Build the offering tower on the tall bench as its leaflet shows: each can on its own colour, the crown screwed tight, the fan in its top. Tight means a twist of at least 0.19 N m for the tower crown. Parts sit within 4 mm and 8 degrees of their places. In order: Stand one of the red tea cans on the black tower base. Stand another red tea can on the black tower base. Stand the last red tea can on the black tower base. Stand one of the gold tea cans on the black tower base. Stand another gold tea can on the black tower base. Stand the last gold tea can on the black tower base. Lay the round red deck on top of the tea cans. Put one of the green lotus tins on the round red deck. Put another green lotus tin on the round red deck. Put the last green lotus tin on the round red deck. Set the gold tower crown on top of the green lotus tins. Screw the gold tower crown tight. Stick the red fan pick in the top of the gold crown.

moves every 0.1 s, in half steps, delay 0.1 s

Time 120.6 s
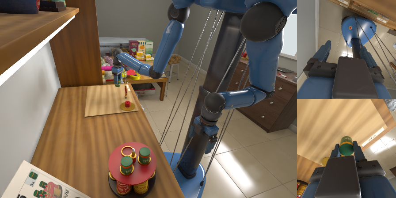C532 R448633521495600503536499593042e519591485 L568631369500600500455500589094e640573405

R525472397499500504500
R525476397497500505500
R525480397497500505500
R524482394497500505500
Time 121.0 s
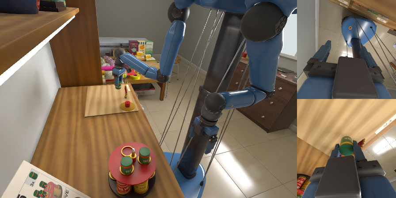C532 R453627498491600503536501593042e530594477 L568631369500600500455500589094e640573405

R522486393495500504500
R521486392
R521488392494500501500
R521490392493500503500
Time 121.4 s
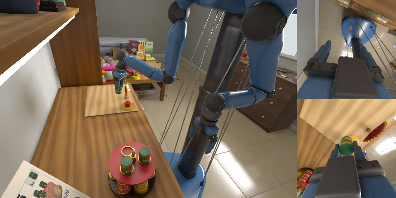C532 R458623475489599501536503593042e538594475 L569631369500600500455500589094e640573405

R521492392492500502500
R521492392
R521494392494500498500
R521494392492500497500
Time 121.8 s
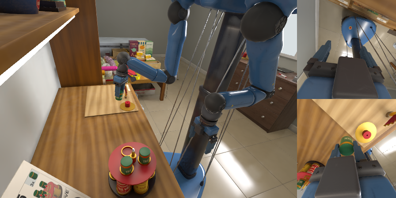C532 R462622451487599498536507593042e540594475 L569631369500600500455500589094e640573405

R521494392
R522496390495500497500
R522496390496500495500
R522496393496500495500
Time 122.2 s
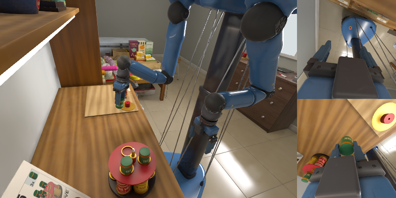C532 R467621428489599494537509593042e535594472 L568631369500600500455500589094e640573405

R523496391496500495500
R523498391
R523498391499500494500
R525498392
